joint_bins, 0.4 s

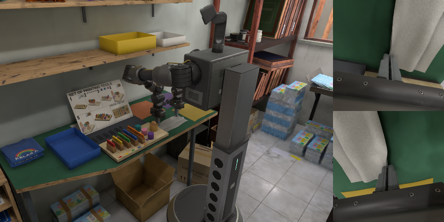R joints 81 11 -123 98 -56 -14 85, 436 -112 15, 0 0 -100, 100 2 0, 3. L joints 80 8 -123 98 -57 -14 -90, 426 92 15, 1 0 -100, -100 -2 -1, 2. Torso joints 822. Base. Camera -699 1100 895, 64 -62 -46, -69 -72 2

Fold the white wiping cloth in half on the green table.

136 130 133 140 120 131 137 8 136 130 133 139 122 132 137 0 128 128 128 128
